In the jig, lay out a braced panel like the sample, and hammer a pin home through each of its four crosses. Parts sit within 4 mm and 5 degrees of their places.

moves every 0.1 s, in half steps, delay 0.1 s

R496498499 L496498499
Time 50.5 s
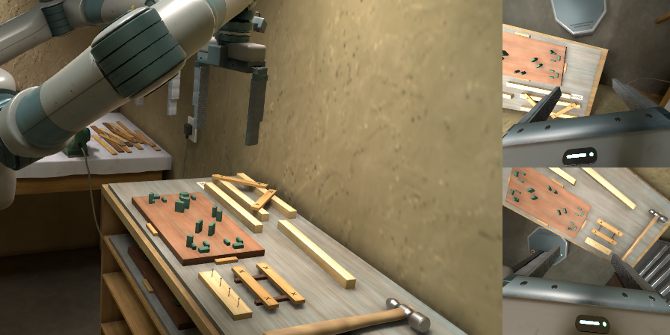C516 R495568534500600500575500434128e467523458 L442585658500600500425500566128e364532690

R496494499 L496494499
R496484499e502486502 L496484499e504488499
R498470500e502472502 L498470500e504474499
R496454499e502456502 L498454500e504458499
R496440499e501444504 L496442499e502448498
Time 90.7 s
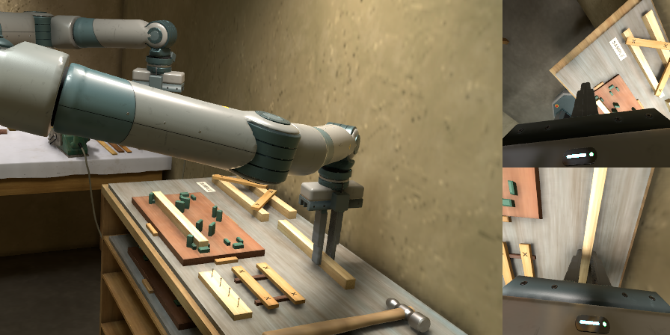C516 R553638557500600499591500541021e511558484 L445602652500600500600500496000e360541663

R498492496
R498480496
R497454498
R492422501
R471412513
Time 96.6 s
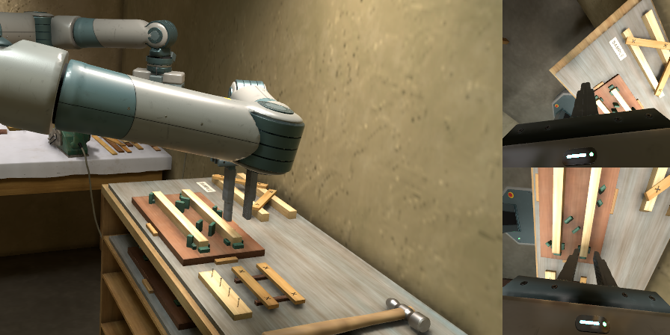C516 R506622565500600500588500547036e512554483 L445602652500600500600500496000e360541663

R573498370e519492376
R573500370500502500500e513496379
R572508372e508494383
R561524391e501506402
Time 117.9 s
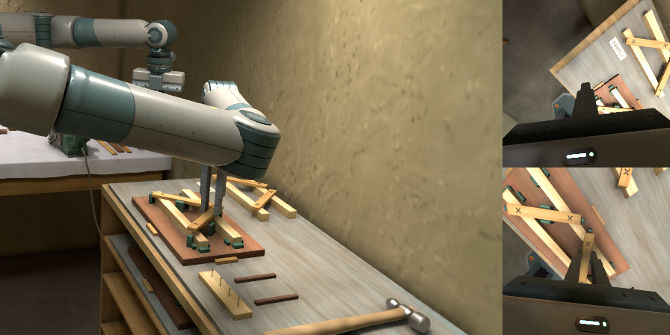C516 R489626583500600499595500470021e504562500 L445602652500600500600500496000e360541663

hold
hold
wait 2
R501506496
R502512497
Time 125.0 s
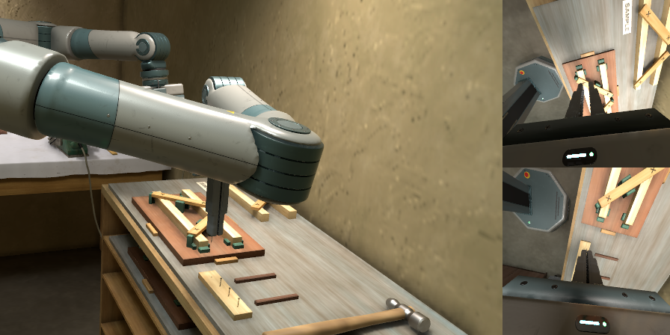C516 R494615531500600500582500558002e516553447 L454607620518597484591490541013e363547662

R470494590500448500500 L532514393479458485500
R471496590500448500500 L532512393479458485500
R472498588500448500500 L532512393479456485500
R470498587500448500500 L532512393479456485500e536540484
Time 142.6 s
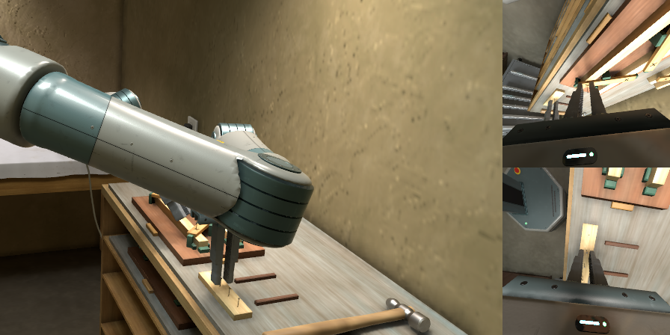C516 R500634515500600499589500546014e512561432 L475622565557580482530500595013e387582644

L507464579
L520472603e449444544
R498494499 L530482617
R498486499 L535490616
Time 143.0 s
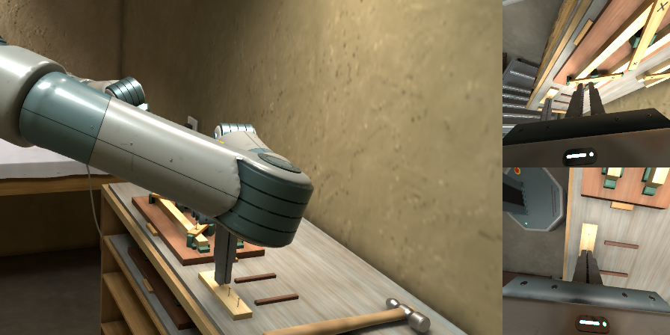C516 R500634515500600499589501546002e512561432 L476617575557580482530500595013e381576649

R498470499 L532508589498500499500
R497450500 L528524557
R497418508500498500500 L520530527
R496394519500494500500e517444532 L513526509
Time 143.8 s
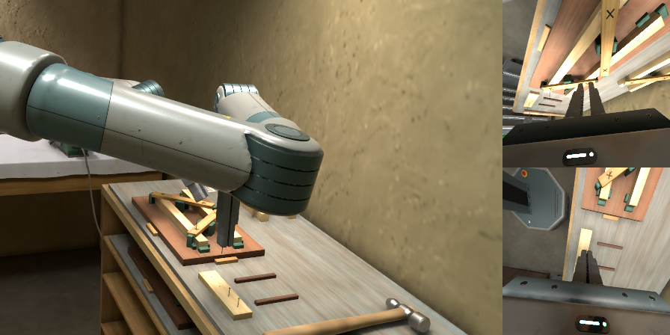C516 R500616522500600500585500552002e516552439 L483621592557580481530500595013e375572653

R483492648500456500500
R480496648501454498500
R480496648501454498500
R480498648501454498500
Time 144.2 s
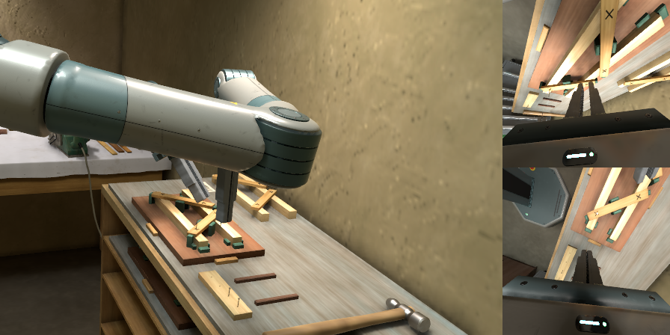C516 R497614546499600499570502571002e516551464 L484621592557580481530500595013e375573653

R482498649501454498500e467490646
R481500646503456500500e461486641
R483500640503458500500
R484498629504460498500
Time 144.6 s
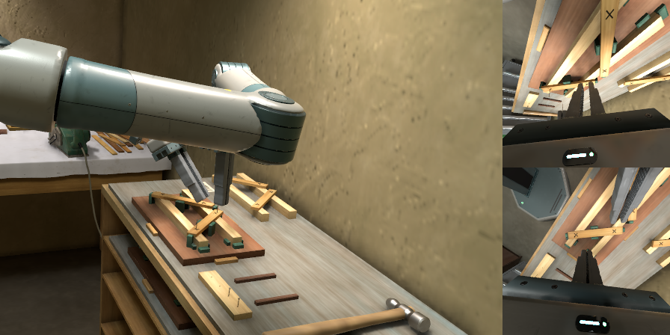C516 R495614569499600498550502587002e512550487 L484621592557580481530500595013e375573653

R487498601504468498500
R492498570502478497500
R497498539501488498500
hold
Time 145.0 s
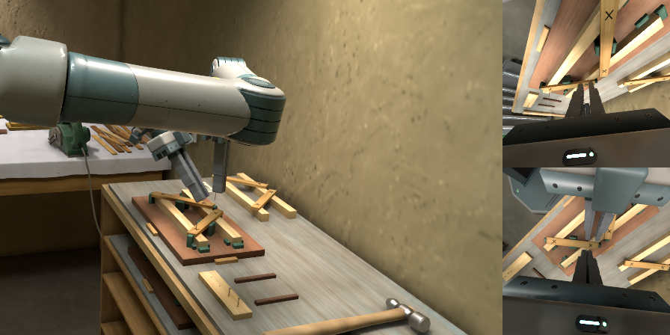C516 R492614588500600499533501594002e505548504 L483621592557580481530500595013e375572653

hold
hold
hold
hold
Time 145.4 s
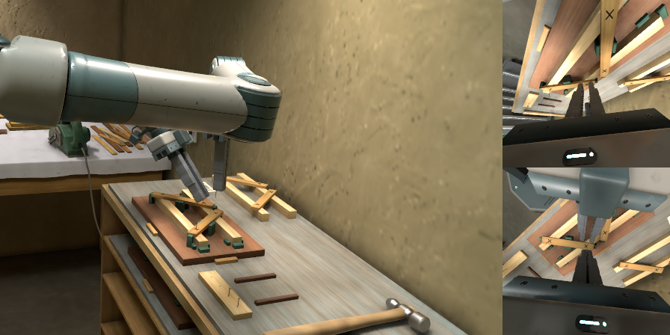C516 R492614590500600499531501595002e504548506 L484621592557580481530500595013e375572653

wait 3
R500500493
hold
hold
R501498496
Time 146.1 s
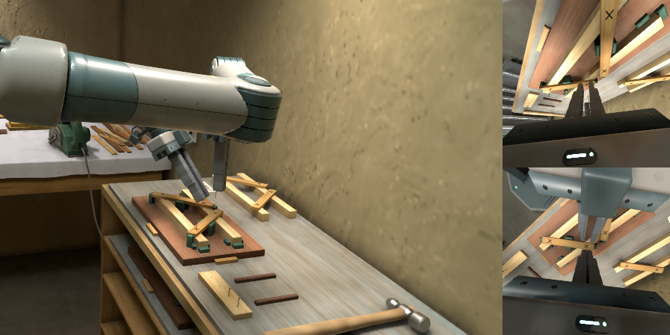C516 R492614590500600499531501595002e504548506 L484621592557580481530500595013e375572653

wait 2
R500500497
R501506496 L501498496
R501514496 L502500494
R503524495 L505504493
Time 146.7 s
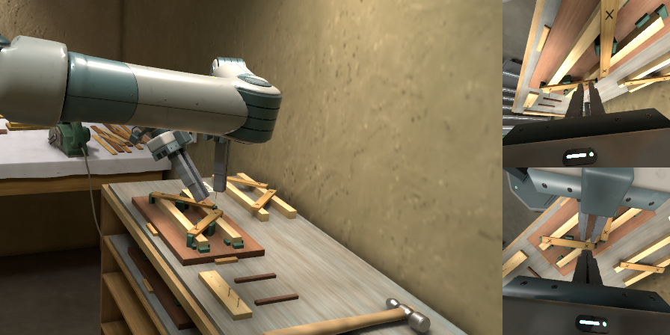C516 R493615590500600499531501595002e504548506 L484621592557580481530501595013e375572653

R503530495 L509512494
R503532495 L516518494
R501528496 L520520492
R500522497 L523518492
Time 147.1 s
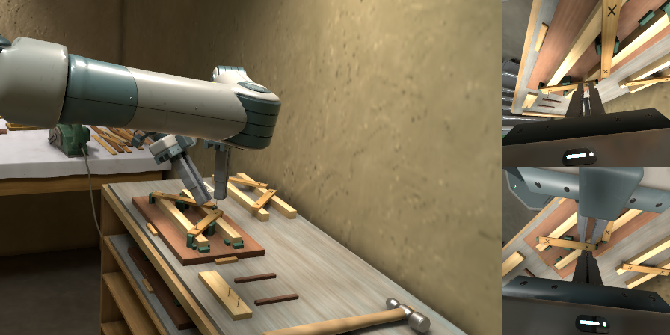C516 R493619589500600499531501595002e504551505 L485624591557580481530501595013e376574652

R500514497 L521514491
R500508497 L517510493
L512508494
L507504493
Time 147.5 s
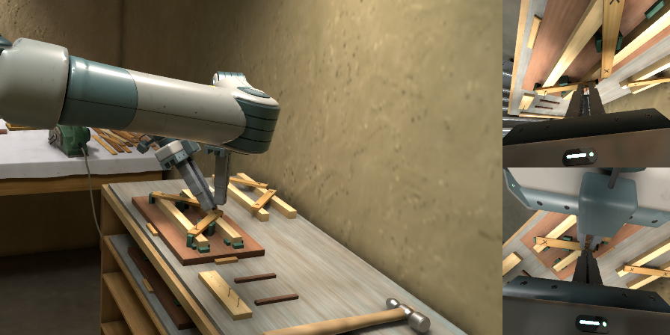C516 R493622589500600499531501595002e504553505 L489626591557580481530501595013e379575650

hold
hold
hold
L500498497500500500487
hold
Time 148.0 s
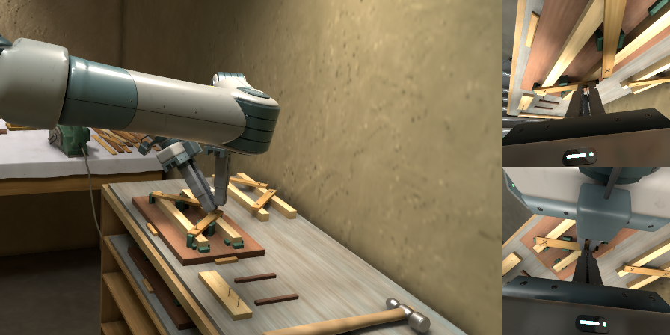C516 R493622589500600499531501595002e503553505 L490627590557580481530500595013e380576650

hold
hold
L500500497
hold
L500502497
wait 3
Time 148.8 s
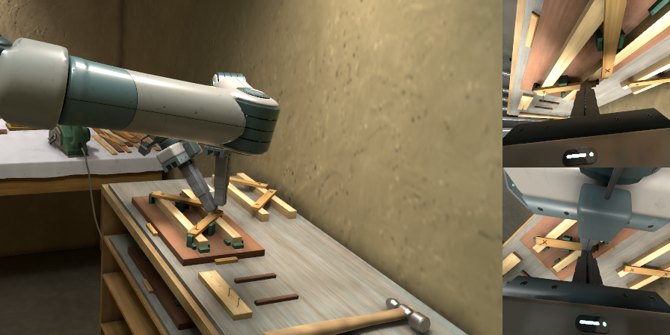C516 R494622589501600499531501595002e503553505 L490627590558580481530501595000e380576650

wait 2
R498496496502500501510
L500500497502500501500
hold
R500498497500500500500
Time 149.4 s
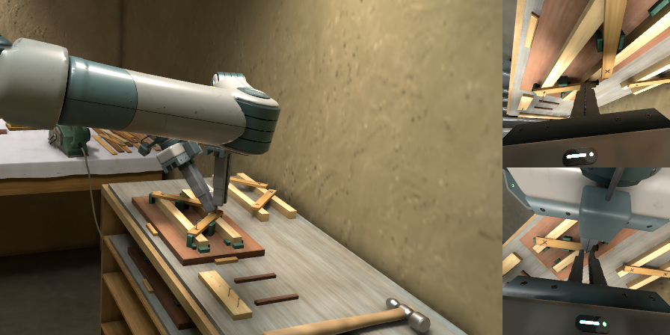C516 R493622589500600499531501595012e504553505 L490627590557580481530501595000e380576649

R500496497
R500492497
R498486499
R497484498502500501500
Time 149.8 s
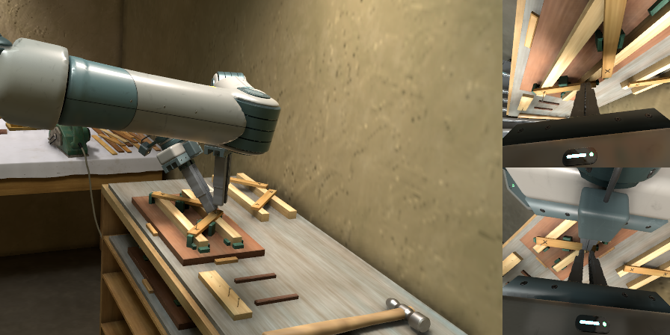C516 R493622589500600499531501595012e504553505 L490627590557580482530500595000e380576649

R497486498
R498490496500500503500
R500494497
hold
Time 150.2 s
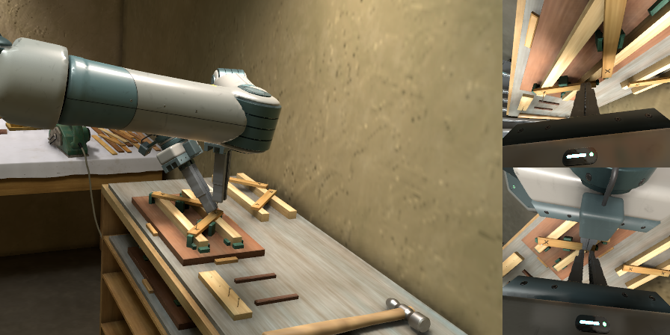C516 R493620589499600500531501595012e504552505 L490627590557580482530500595000e380576649

hold
hold
R500498497501500498488
hold
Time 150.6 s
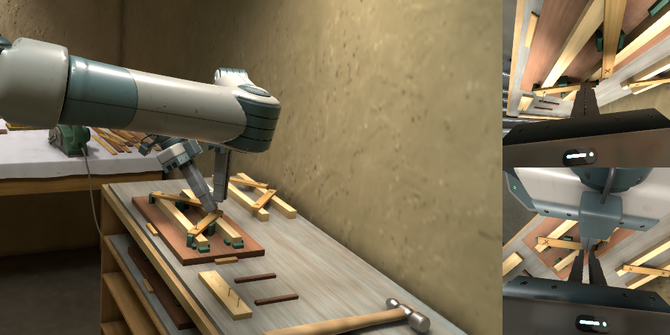C516 R493620589499600499531501595011e504552505 L490627590557580482530500595000e380576649

hold
R500498497500500500500
R500500497
R498504496
R498508496
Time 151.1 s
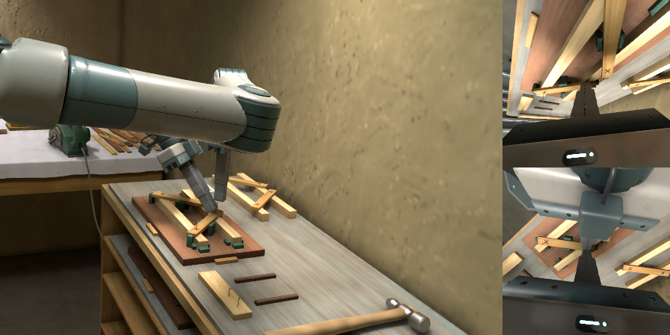C516 R493620589499600500531501595000e504552505 L490627590557580482530500595000e380576649

R498512496
R500512497
R498510496
hold
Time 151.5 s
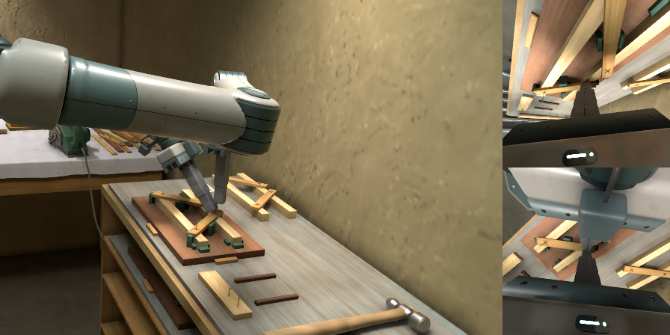C516 R493622589499600500531501595000e504553505 L490627590557580482530500595000e380576649

R498506496
hold
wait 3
R498510496
R499514494
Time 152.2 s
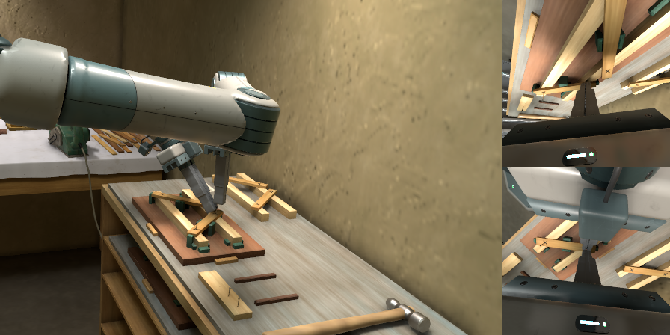C516 R493622589499600500530501595000e504553505 L490627590557580482530500595000e381576649

R499520494
R497524493 L500498497
R497528493
R499532492
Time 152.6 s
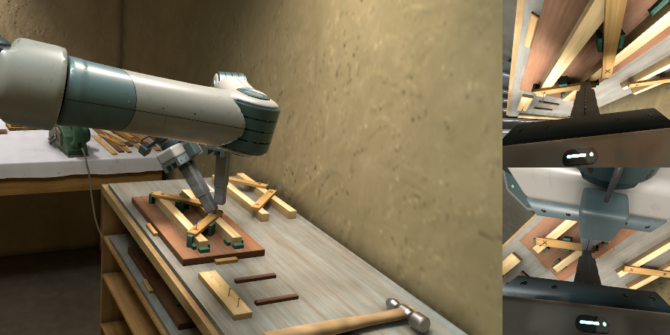C516 R493622589499600500530500595000e504553505 L490627590557580482530500595000e381576649

hold
hold
hold
hold
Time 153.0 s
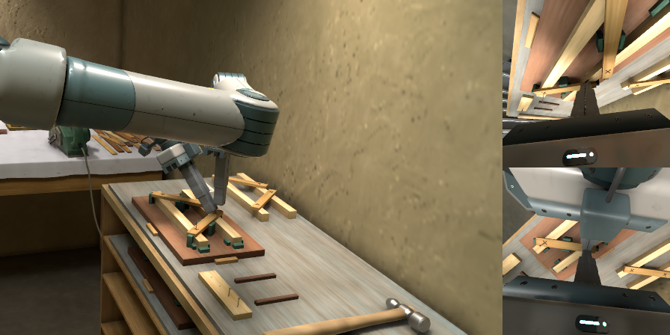C516 R493622589499600501530500595000e504554504 L490628590557580482530500595000e381576649

hold
R500534493
R500538493 L500498500
R500542493
R500546493 L501500498
R499550492
R500552490
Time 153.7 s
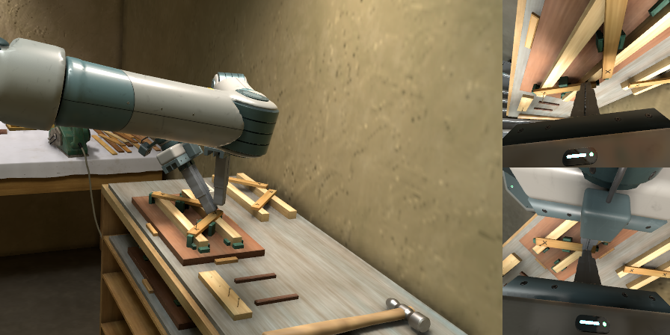C516 R493622589499600501530499595000e504554504 L490628590557580482530500595000e381576649

hold
R501552491 L501500498
hold
hold
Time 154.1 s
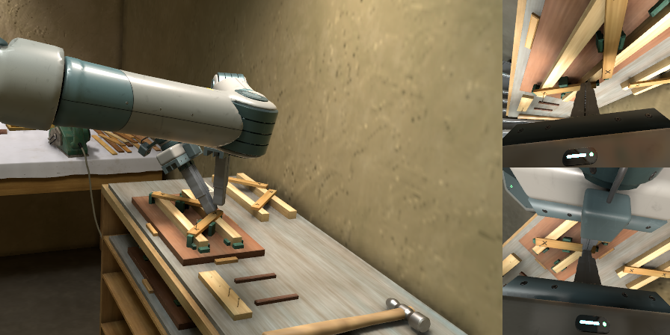C516 R493622589499600501530499595000e504554504 L489628590557580482530500595000e381576649

hold
R501544491
R500536493
R502526494
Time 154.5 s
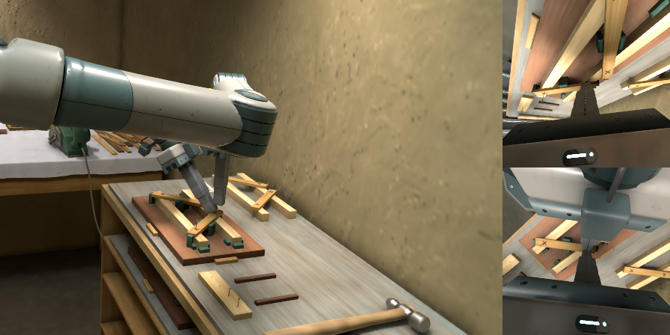C516 R493622589499600501530499595000e504554504 L489628590557580482530500595000e381576649

R501518496
R501510496
R501506496
R501506496e498496506
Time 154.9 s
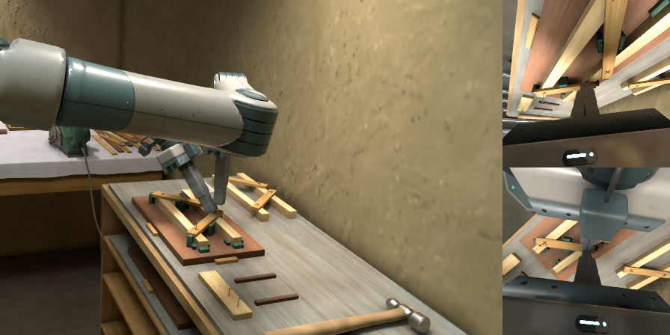C516 R493622589499600500530500595000e504554505 L489628590557580482530500595000e381576649

hold
hold
hold
hold
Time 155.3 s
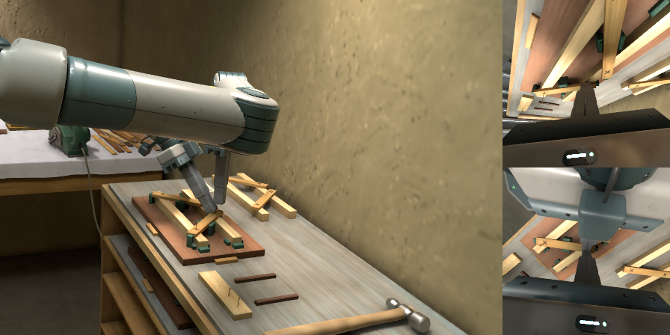C516 R493622589499600500530501595000e504553505 L489628590557580482530500595000e381576649

R501512496
R500516493
R500520493
R500524493
hold
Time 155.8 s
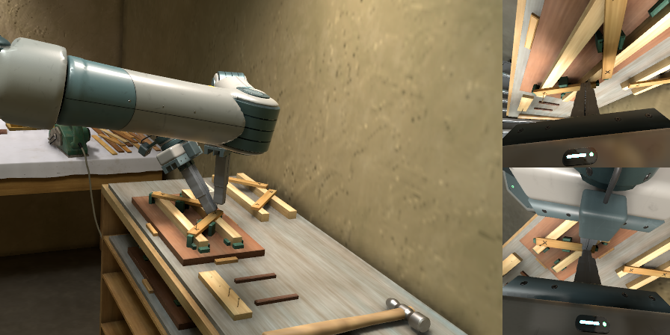C516 R493622589499600500530500595000e504553505 L489628590557580482530500595000e381576649

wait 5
R500524493
L501502498
hold
hold
R500528493
R501530491
R501534491
R501538491
R501540488
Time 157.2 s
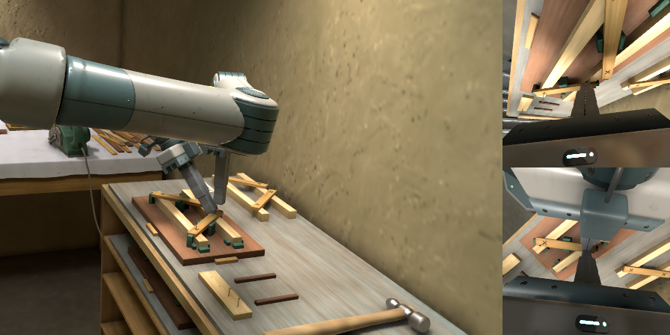C516 R493622589499600501530500595000e504553504 L489628590557580482530500595000e381576649

R501542488
hold
hold
hold
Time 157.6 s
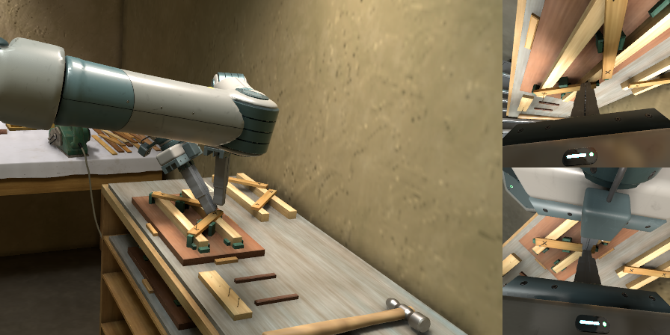C516 R493622589499600501530499595000e504554504 L489628590557580482530500595000e381576649

hold
hold
R503544490
R503548490
R504552488
R504556488 L503500500
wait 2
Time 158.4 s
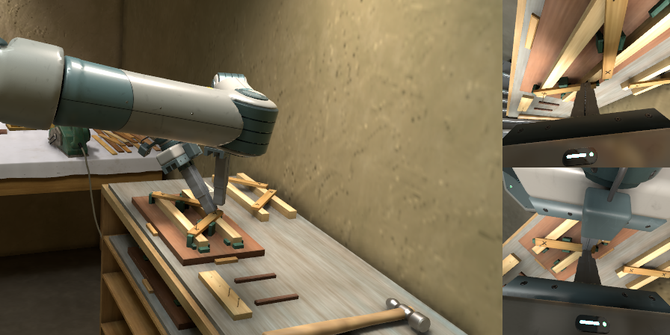C516 R493622589499600502530499595000e504554504 L489628590557580482530500595000e381577649

hold
hold
hold
R498550489
